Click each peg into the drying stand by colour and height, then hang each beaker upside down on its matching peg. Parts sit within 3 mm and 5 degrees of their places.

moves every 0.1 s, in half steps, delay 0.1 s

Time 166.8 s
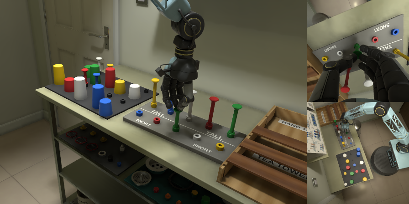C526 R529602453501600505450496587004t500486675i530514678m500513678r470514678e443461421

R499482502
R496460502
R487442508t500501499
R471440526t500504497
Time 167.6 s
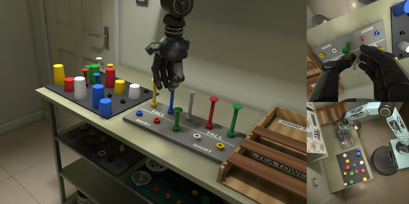C526 R515586466500600506450494586012t500481676i530517678m500517678r470517678e430447426

R416494574501498503500t500489500i500511500m500511500r500511500
R416504579502496504500t500488500i500512500m500512500r500511500
R417510580502496504500t500491500i500509500r500509500
R418518575
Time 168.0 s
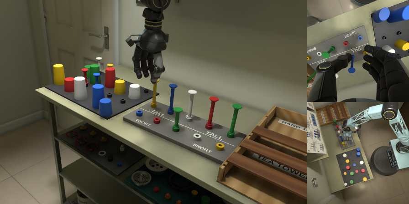C526 R498587482498600507448493585038t500468676i530530678m500530678r470530678e423441433

R418524575502496504500
R417526577
R420526577502496504500
R418526575
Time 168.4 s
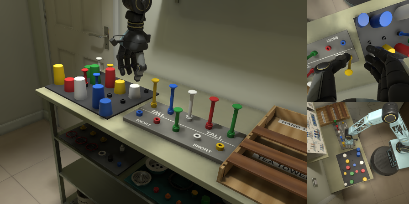C526 R481592497496600508446491584042t500466676i530532678m500532678r470532678e420440441

R417524577503496502500
R417520577
R417518577502498504500
R418518578502498504500
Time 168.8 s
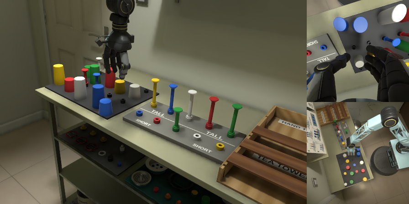C526 R463596514495599509445489583042t500466676i530532678m500532678r470532678e417440450

R418520578
R420520577502496501500
R422518573
R434516562502498501500
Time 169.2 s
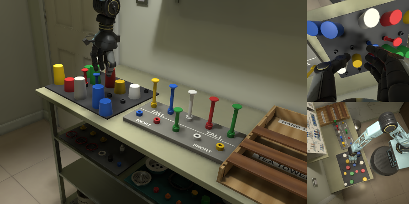C526 R447600529494599510443488582042t500466676i530532678m500532678r470532678e413441461

R447512549
R465508532
R477506521
hold
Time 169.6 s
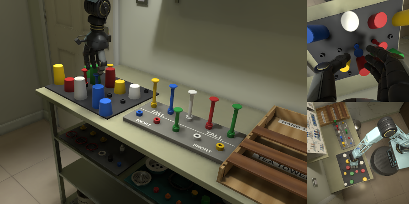C526 R439602537493599510443488581042t500466676i530532678m500532678r470532678e411442467

R496500502
hold
hold
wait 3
R500522500
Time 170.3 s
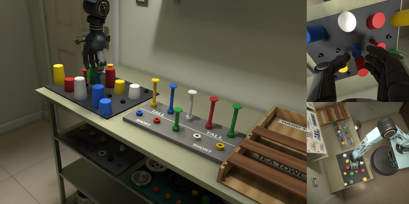C526 R438602537493599510443488581042t500466676i530532678m500532678r470532678e411442467

R500542500
R500548500
R501538498t500502500i500498500m500499500r500499500
R499526497t500506500i500495500m500495500r500496500
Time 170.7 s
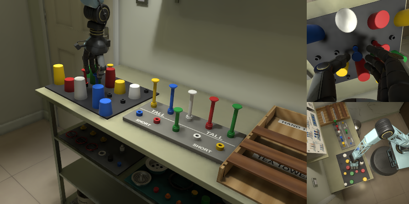C526 R438610538493599510443488581042t500466676i530532678m500532678r470532678e415447471

R500516500t500509500i500492500m500492500r500492500
Rt500511500i500490500m500490500r500490500
Rt500511500i500489500m500489500r500489500
Rt500505500i500490500m500490500r500489500
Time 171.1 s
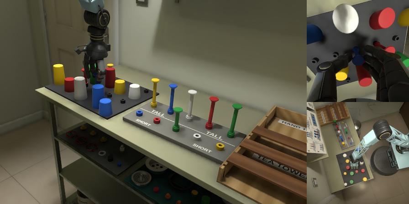C526 R438613537493599510443488581024t500475676i530523678m500523678r470524678e416448472

Rt500505500i500495500m500495500r500496500
Rt500501500i500496500m500499500r500496500
Rt500506498i500499499m500498499r500499499
Rt500511496i500496498m500495498r500497499
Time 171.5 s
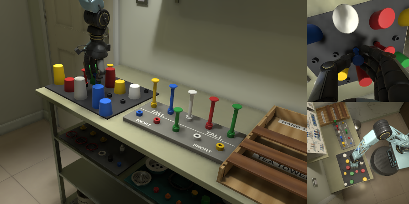C526 R438613537493599510443488581015t500479676i530515678m500518678r470516678e416448472

Rt500515494i500494498m500492497r500495498
Rt500512495i500495498m500491497
R500490500t500510496i500495498m500489496r500495498
R501476498i500497499m500488496r500497499
